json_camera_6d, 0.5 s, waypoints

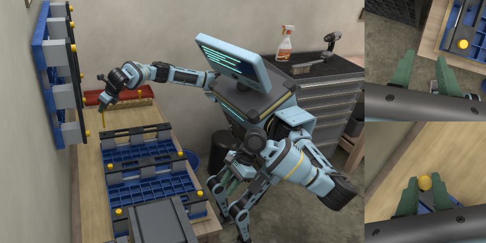R -380 -61 1369, -50 60 62, 37 -50 79, 20. L 156 232 1005, -39 84 38, -39 -53 75, 33. Base. Camera 974, 5 -83 -56
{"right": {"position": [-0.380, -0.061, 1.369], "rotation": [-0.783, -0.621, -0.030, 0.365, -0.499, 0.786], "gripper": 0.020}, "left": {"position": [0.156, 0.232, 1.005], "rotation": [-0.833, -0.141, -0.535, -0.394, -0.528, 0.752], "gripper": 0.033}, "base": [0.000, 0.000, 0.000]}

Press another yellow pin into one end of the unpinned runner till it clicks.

{"right": {"position": [-0.373, -0.038, 1.347], "rotation": [-0.782, -0.622, -0.031, 0.365, -0.498, 0.787], "gripper": 0.000}, "left": {"position": [0.156, 0.232, 1.005], "rotation": [-0.833, -0.141, -0.535, -0.394, -0.528, 0.752], "gripper": 0.033}, "base": [0.000, 0.000, 0.000]}
